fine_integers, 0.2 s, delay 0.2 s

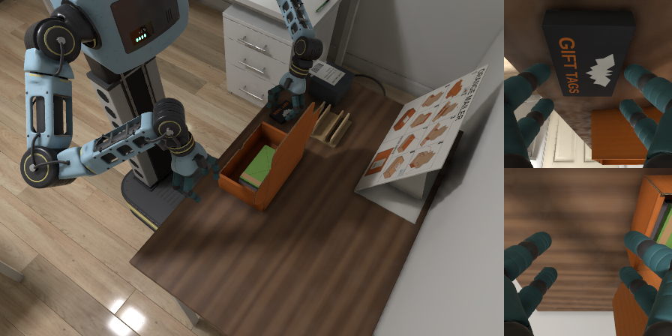R 446 -203 966, 26 1 -97, -8 100 -1, 61, tips 19 -39 131, 19 38 131, -19 38 131, -19 -38 131. L 401 232 830, -3 -46 -89, 100 -7 0, 62, tips 18 39 131, 19 -39 131, -19 -41 131, -19 39 131. Base. Camera 828 -501 1776, -32 43 -84, 79 62 1
44616,-20307,96630,-1094,28785,54,6058,1856,-3854,13073,1857,3823,13084,-1857,3830,13091,-1857,-3810,13096,40079,23170,82957,20269,18839,-4955,6180,1827,3853,13097,1857,-3947,13104,-1857,-4104,13123,-1857,3916,13085,0,0,0

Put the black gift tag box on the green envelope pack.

44629,-20295,96626,-1092,28785,67,6034,1839,-3877,13089,1857,3798,13068,-1857,3801,13089,-1857,-3796,13097,40069,23117,82745,20270,18840,-4949,3655,1828,3196,13113,1857,-3311,13116,-1857,-2926,13125,-1857,2841,13087,-1,-6,1
